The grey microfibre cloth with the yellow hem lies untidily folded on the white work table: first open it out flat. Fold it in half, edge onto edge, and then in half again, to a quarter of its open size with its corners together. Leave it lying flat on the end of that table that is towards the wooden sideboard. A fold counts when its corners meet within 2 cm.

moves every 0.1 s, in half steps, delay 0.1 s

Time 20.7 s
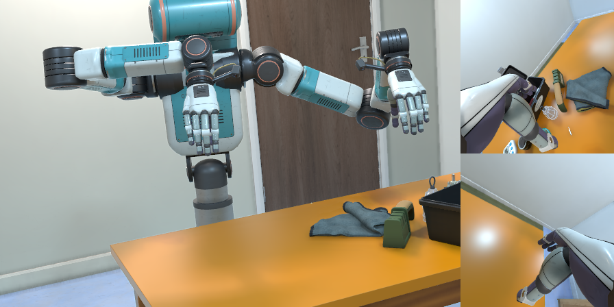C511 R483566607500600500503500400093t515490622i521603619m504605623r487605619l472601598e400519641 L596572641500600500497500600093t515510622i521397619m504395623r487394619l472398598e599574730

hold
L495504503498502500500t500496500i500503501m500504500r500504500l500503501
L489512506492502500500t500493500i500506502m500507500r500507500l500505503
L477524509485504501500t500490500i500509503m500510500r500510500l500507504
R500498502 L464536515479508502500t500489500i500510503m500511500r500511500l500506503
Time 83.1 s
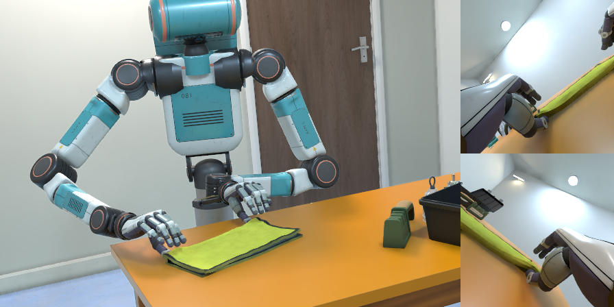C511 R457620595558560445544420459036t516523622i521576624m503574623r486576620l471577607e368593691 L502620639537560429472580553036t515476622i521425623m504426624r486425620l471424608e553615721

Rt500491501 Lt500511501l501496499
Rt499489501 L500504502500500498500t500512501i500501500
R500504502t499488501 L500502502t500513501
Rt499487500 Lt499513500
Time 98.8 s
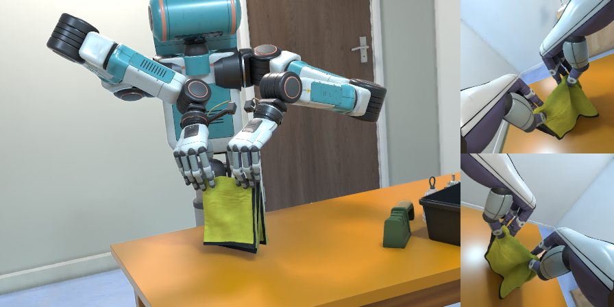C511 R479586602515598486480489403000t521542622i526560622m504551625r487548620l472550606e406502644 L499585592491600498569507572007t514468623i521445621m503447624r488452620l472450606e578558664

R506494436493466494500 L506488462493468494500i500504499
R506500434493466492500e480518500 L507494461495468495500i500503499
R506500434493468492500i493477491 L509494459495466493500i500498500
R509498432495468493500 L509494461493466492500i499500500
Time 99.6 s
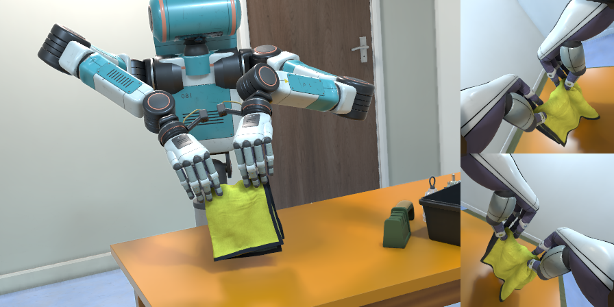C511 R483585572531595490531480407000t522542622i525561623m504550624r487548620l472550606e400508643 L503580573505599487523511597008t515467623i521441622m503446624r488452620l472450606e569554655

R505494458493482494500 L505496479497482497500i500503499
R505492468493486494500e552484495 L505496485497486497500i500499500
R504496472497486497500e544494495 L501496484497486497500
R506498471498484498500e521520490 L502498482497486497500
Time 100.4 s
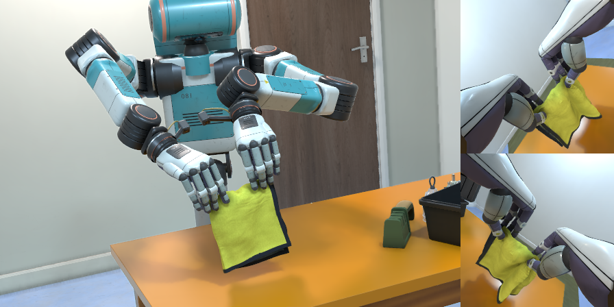C511 R485584553539592496557473422000t523543622i525561623m504549624r487548620l472550606e417512639 L505579562515598486493515599008t515467623i521440622m503446624r488452620l472450606e558553648

R503496488 L502496492497492497500i500504499
R501496496498498500500 Li500505499
L500500502500500500500
Li500503499
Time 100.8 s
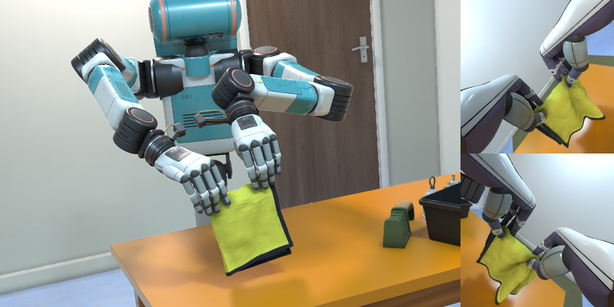C511 R486584550540592497560471426000t523543622i525561623m504549624r487548620l472550606e420518637 L505579560517597485488517598007t515467623i521444621m503446624r488452620l472450606e555552646

Li500504499
hold
Li500502499
Li500504499
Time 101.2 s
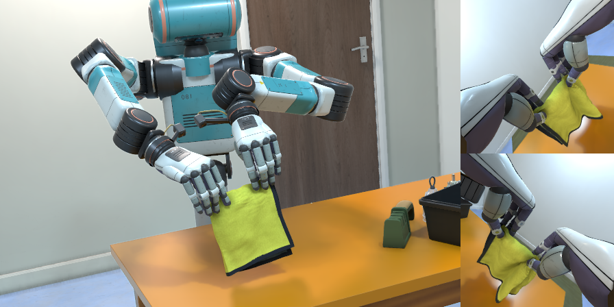C511 R486584550540592496560471426000t523543622i525561623m504549624r487548620l472550606e420518637 L506579560517597485488517598006t515467623i521445621m503446624r488452620l472450606e555552647

hold
Li500501500
Li500504499
Li500505498
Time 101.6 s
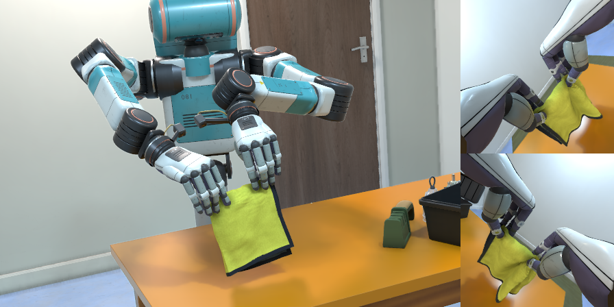C511 R486584550540592496560471426000t523543622i525561623m504549624r487548620l472550606e420518637 L506579560517597485488517598006t515467623i522446621m503446624r488452620l472450606e555552647

hold
Lt501487496i499505498m501505498
Lt503472488i498512495m501509495
Lt506460478i497519491m501513493
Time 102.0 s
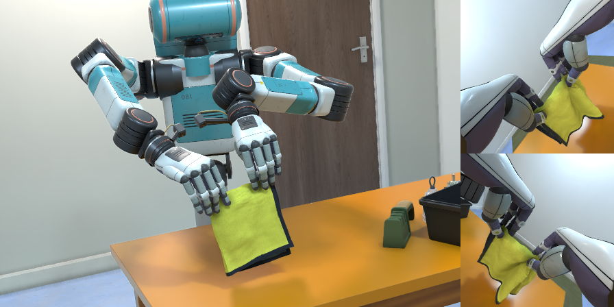C511 R486584550540592496560471426000t523543622i525561623m504549624r487548620l472550606e420518637 L506579560517597485488517598004t515466623i522447620m504447624r488452620l472450606e555552647

Lt507459475i498522490m501514493
hold
Lt507460475i497523489m503514493
hold
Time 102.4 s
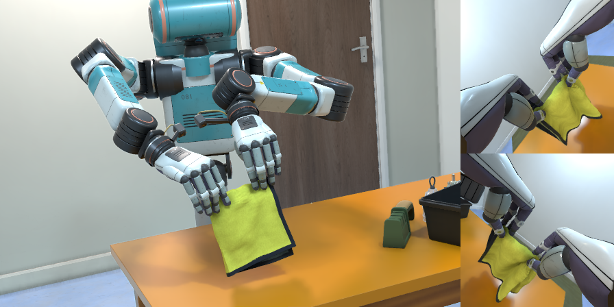C511 R486584550540592496560471426000t523543622i525561623m504549624r487548620l472550606e420518637 L506579560517597485488517598001t515463622i521447621m507447624r488452620l472450606e555552647

Lm498516492
Lt506459474i497523488m499516492
hold
hold
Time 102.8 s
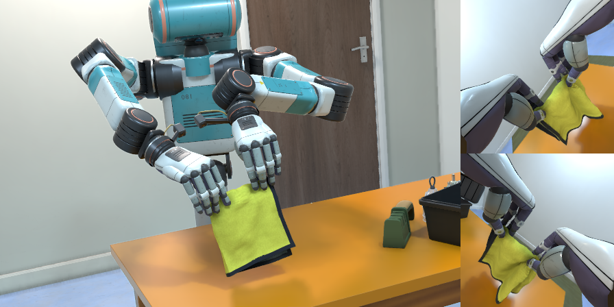C511 R486584550540592496560471426000t523543622i525561623m504549624r487548620l472550606e420518637 L506579560517597485488517598001t515463622i522447621m505448624r488452620l472450606e555552647

Li497524488
hold
hold
hold
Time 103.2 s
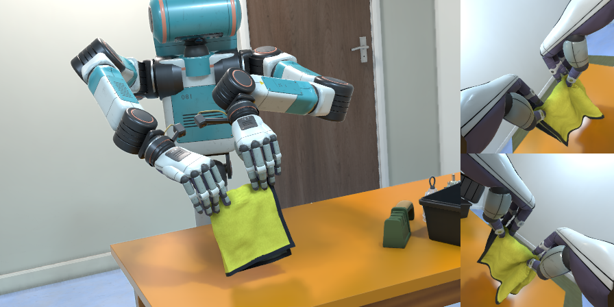C511 R486584550540592496560471426000t523543622i525561623m504549624r487548620l472550606e420518637 L506579560517597485488517598001t515463622i522447621m505448624r488452620l472450606e555552647

hold
hold
hold
hold
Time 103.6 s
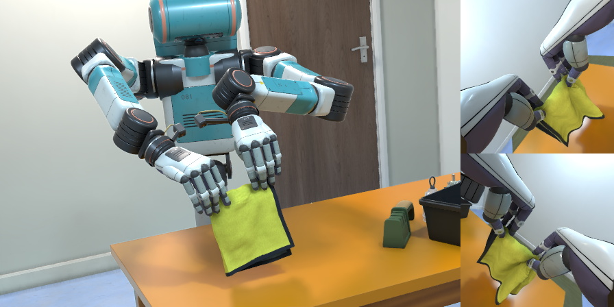C511 R486584550540592496560471426000t523543622i525561623m504549624r487548620l472550606e420518637 L506579560517597485488517598001t515463622i522447621m505448624r488452620l472450606e555552647

hold
hold
hold
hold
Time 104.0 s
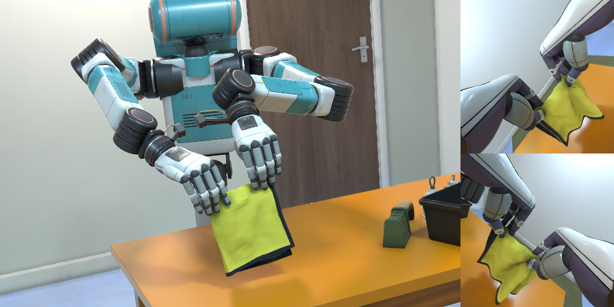C511 R486584550540592496560471426000t523543622i525561623m504549624r487548620l472550606e420518637 L506579560517597485488517598001t515463622i522447621m505448624r488452620l472450606e555552647

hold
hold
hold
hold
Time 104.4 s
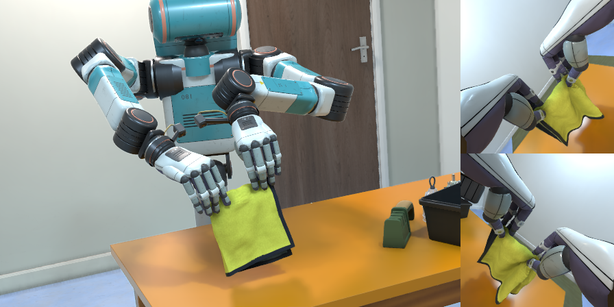C511 R486584550540592496560471426000t523543622i525561623m504549624r487548620l472550606e420518637 L506579560517597485488517598001t515463622i522447621m505448624r488452620l472450606e555552647

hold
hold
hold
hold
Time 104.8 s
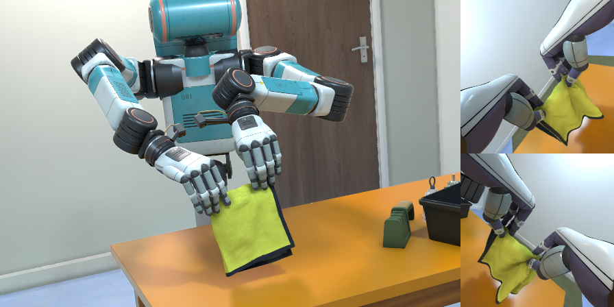C511 R486584550540592496560471426000t523543622i525561623m504549624r487548620l472550606e420518637 L506579560517597485488517598001t515463622i522447621m505448624r488452620l472450606e555552647

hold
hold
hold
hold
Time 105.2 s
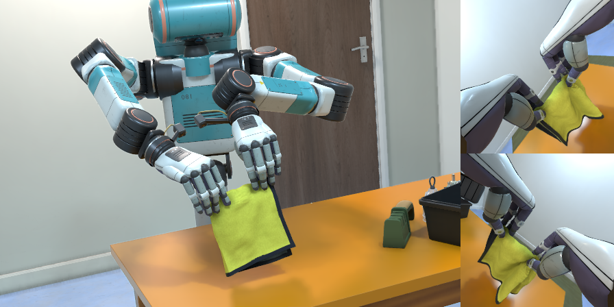C511 R486584550540592496560471426000t523543622i525561623m504549624r487548620l472550606e420518637 L506579560517597485488517598001t515463622i522447621m505448624r488452620l472450606e555552647

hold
R499502504497500497500 L499502504496500499500
R499508506491502496500 L497506505491502496500
R496514509483504492500 L496512509483504492500
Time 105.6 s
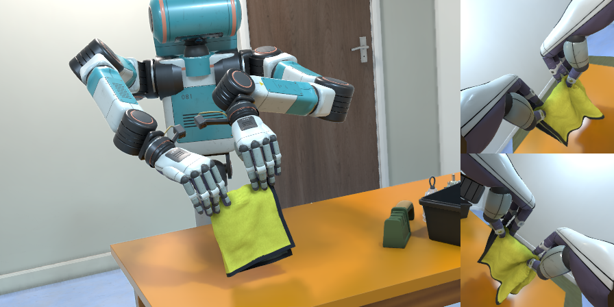C511 R486585551541591494560468426000t523543622i525561623m504549624r487548620l472550606e419518637 L505580560518597483489519598001t515463622i522447621m505448624r488452620l472450606e555553647

R495518515476506489500 L495518513475506491500e521518517
R490524526474506488500 L491526525472506490500e524522520
R486526536474506490500 L484528535472506490500
R476530552474504490500 L476534552475506491500
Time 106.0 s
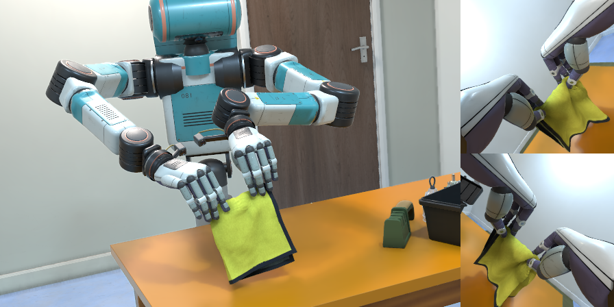C511 R484589554547585477553452431000t523543622i525562623m504549624r487548620l472550606e403529638 L504584564524591465495537593001t515463622i522446621m505447624r488452620l472450606e559557650

R468528563475504491500i495474490e400650562 L469534565477506491500
R464530570477504491500t499538474e422656577 L466534572479504491500
R466532570479504491500e444646588 L466534570481504492500t506460475
R473526556485504493500e467610575 L473528556487504495500
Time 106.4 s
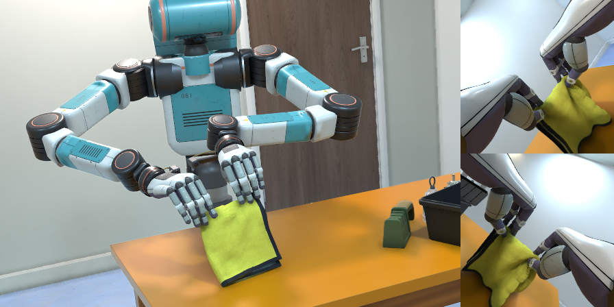C511 R477596568551577461548437439000t522544621i522563623m504549624r487548620l472550606e382560651 L497592577528581449502553585001t515462622i522446621m505447625r488452620l472450606e562565654

R482516537489502494500e484570552 L484518537491502496500
R494508519e496536528 L492510519
hold
hold
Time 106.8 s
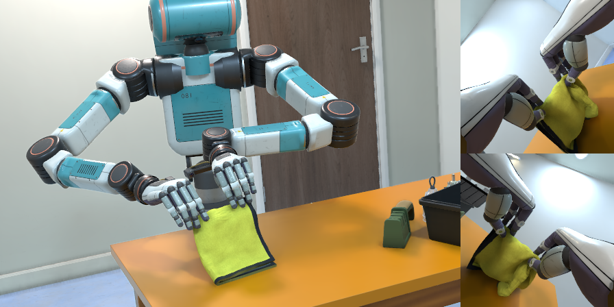C511 R474599574552572455545432442000t522545621i522563623m504549624r487548620l472550606e376576663 L494595584529577444504558581001t515462622i522446621m505447625r488452620l472450606e561570656

hold
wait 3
R503498503500500498500 L503494503500502498500
R507496506498498498500 L505490505501502494500
R512494511497494495500 L508484510505502489500
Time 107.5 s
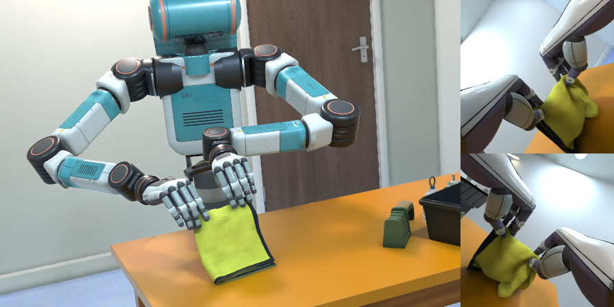C511 R474599574553572455544431442000t522545621i522563623m504549624r487548620l472550606e377577663 L494595584529577444505557582001t515462622i522446621m505447625r488452620l472450606e561569656

R515494516497492493500 L510480512505504485500
R517494516498490491500 L512476513506504483500
R519492516498490491500 L512474513508504481500
R517490516498490491500 L512474513508504481500
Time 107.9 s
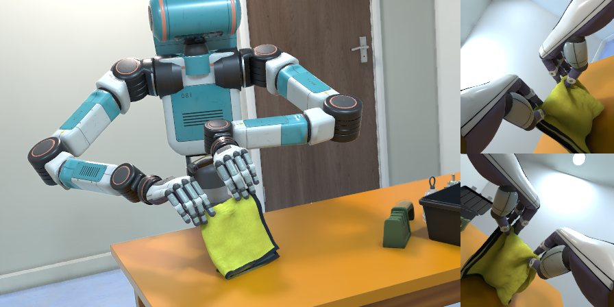C511 R478598577559569457544428446000t522545621i522563623m504549624r487548620l472550606e377577663 L497591586536576446513553584001t516462622i522446621m505447625r488452620l472450606e563566655

R517492516498492491500 L512476513506504483500
R512494511499494496500 L510484510505502487500
R508496508498496498500 L505490507504502493500
R502498502500498498500 L501492504
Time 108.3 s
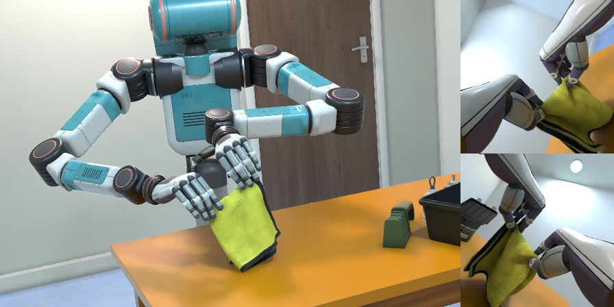C511 R482597580565565460544425450000t522545621i522563623m504549624r487548620l472550606e378578663 L499586589544574449521547586001t516462622i522446621m505447625r488452620l472450606e564562655

R502500502 L502496502500500498500
hold
hold
hold
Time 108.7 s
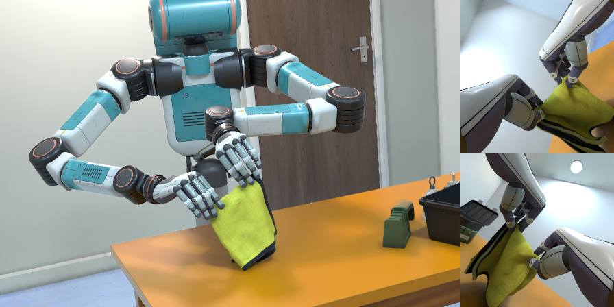C511 R482596581566564461544425450000t522545621i522563623m504549624r487548620l472550606e378578663 L500585590545573449523546586001t516462622i522446621m505447625r488452620l472450606e565561655

hold
hold
hold
hold
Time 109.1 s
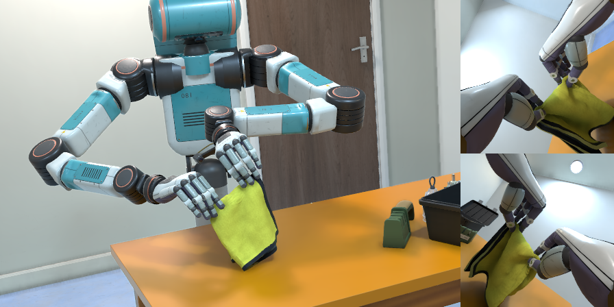C511 R482596581566564461544425451000t522545621i522563623m504549624r487548620l472550606e378578663 L500585590545573449523546586001t516462622i522446621m505447625r488452620l472450606e565561655

hold
hold
hold
hold
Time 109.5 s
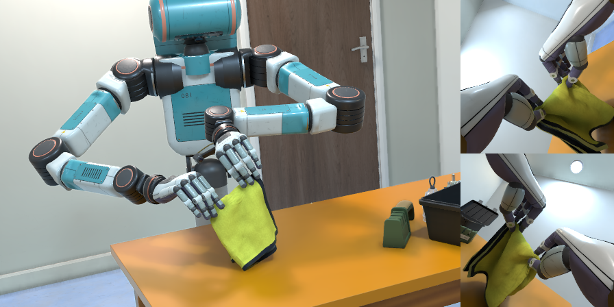C511 R482596581566564461544425451000t522545621i522563623m504549624r487548620l472550606e378578663 L500585590545573449522546586001t516462622i522446621m505447625r488452620l472450606e565561655

hold
hold
hold
hold
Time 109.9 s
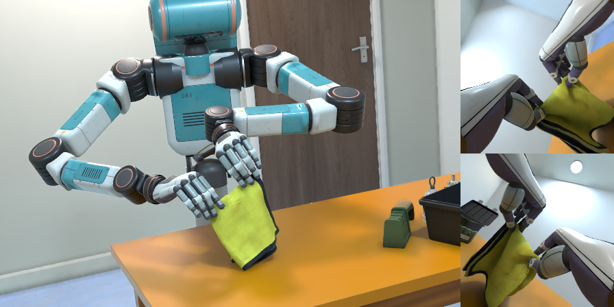C511 R482596581566564461544425451000t522545621i522563623m504549624r487548620l472550606e378578663 L500585590545573449522546586001t516462622i522446621m505447625r488452620l472450606e565561655

hold
hold
hold
R496492501502504502500 L496496499501502504500
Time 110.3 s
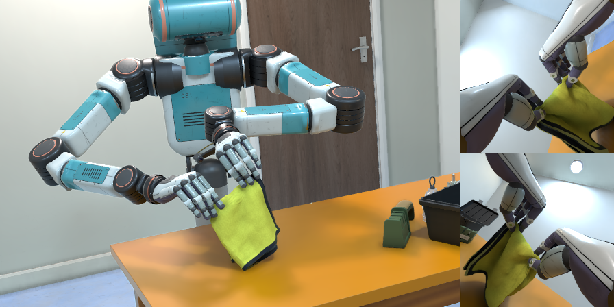C511 R482596581566564461544425451000t522545621i522563623m504549624r487548620l472550606e378578663 L500585590545573449522546586001t516462622i522446621m505447625r488452620l472450606e565561655

R489484502505508507500 L494492499504504511500
R483474504509512514500e482476498 L490488498506508518500
R476466507514516519500e480474498 L487484495509510524500
R472462508518520522500e484476499 L485484495512512527500
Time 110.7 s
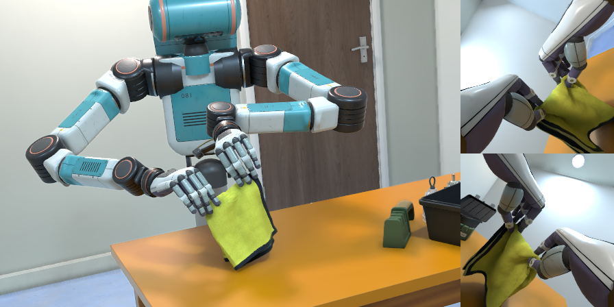C511 R480593581559570460545430445000t522545621i522563623m504549624r487548620l472550606e375575663 L498584589538578450522545587001t516462622i522446621m505447625r488452620l472450606e566561655

R470464508518522522500e487472493 L480484496512512529500
R465468511516524520500 L472486496511516525500
R456476513515528514500 L462492496511522517500
R448486515511532506500 L448496495510526510500
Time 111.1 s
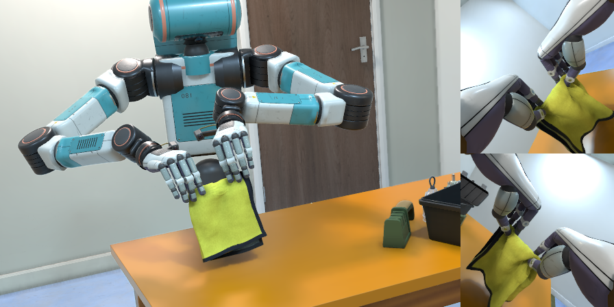C511 R472586583540583461545445429000t522545621i522563623m504549624r487548620l472550606e372569662 L493582588516588455522541589001t516462622i522446621m505447624r488452620l472450606e569560657

R443496518509534504500 L435498496509530506500
R440498520510536502500 L429500497510532502500e476488480
R440498520510536500500 L431502497510532502500e474484480
R440498520510536500500 L431502497508532502500e471490481
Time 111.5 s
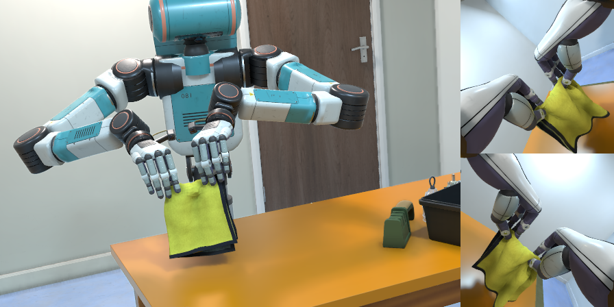C511 R459585587527587460527453416000t522545621i522563623m504550624r487548620l472550606e368570667 L479581587502592461539536585001t517462622i522445621m505448624r488452620l472450606e565559654

R440498520510536502500e483490513 L431502497508532502500t505460475e467492481
R440498520510536502500e484488509 L431502495510532502500e465490480
R440498520510536500500e488492508 L431502495509532504500e464488480
R440498520508536500500e490494508 L431502497509532504500
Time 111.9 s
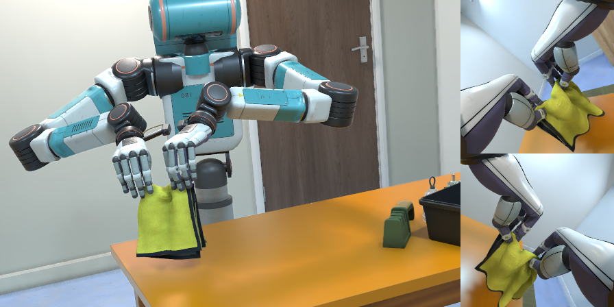C511 R445585591516590460502459409000t521545621i522563623m504550624r487548620l472550606e364568670 L463582586492594468558530575000t517462622i522445621m505448624r488452620l472450606e558556649

R440498520510536502500 L431502497510532502500
R441500518510536502500 L429500495508532502500
R443498518510536500500 L429502495508532502500
R440498520510536500500 L431502495510532502500
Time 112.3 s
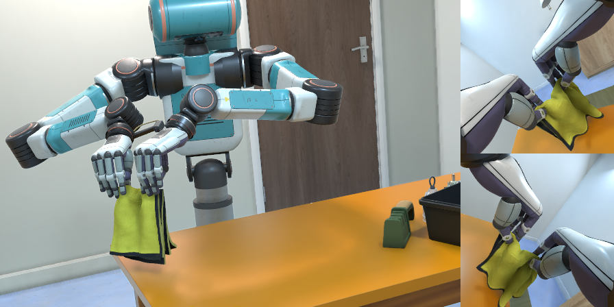C511 R431585595505593463477465409000t521545621i522563623m504551624r487548620l472550606e361567672 L447583585484596478575526561000t518462622i522445621m505449624r488452620l472450606e547553644

R438498519510536502500 L431502497510532502500
R441498518510536502500e490478500 L429502495510532502500
R443500516510536500500e486464497 L429504495507532504500
R443504516508534500500e485464501 L435508496507530504500
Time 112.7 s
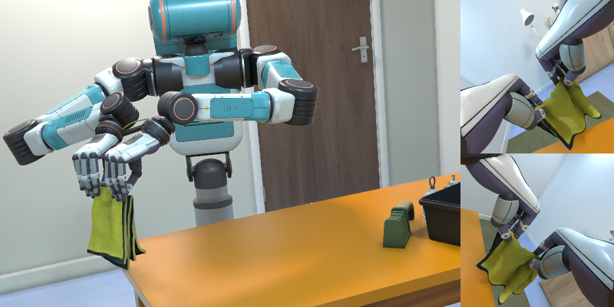C511 R417584600496595470453472416000t521545621i522563623m504551625r487548620l472550606e359564673 L431584585479597491587523543000t519462622i522445621m505449624r488452620l472450606e531552641

R449512516508530502500e487474503 L443516498505528503500
R467532511505522505500e494480501 L459532499501520504500e444508504
R484550507501512506500e497486497 L480552500499512506500e472510504
R495562503496508507500e501494494 L494564499496506507500e493516503
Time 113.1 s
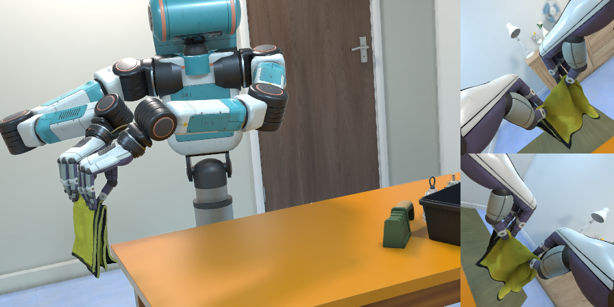C511 R406588603489597477436475428000t520545621i522563623m504552625r487548620l472550606e357558673 L418588584475597500594525525000t519462622i522445621m505450624r488452620l472450606e515553641

R502570502496504507500e506498489 L498570500496504507500e499524506
R503570503497502505500e509500486 L502570500496502507500e499526506
R503564503497504505500e512500484 L502564500497502505500e496530509
R503548503497502505500e512496484 L502548500497502505500e494528509
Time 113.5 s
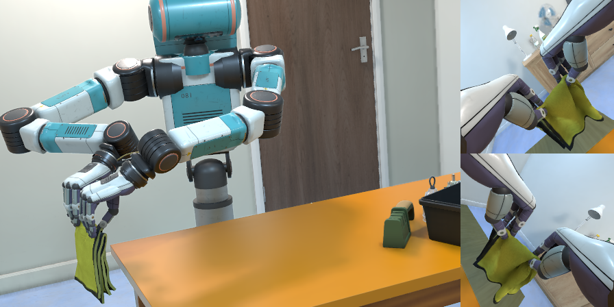C511 R406603603483595475434470431000t520545621i522563623m504552625r487548620l472550606e358557671 L417603584469595498593530521000t519462622i522445621m505450624r488452620l472450606e513558642

R500528500e507490485 L500532502e494522509
R500512500e504492493 L500512500
Re503498497 L500502502
L500498502498500500500
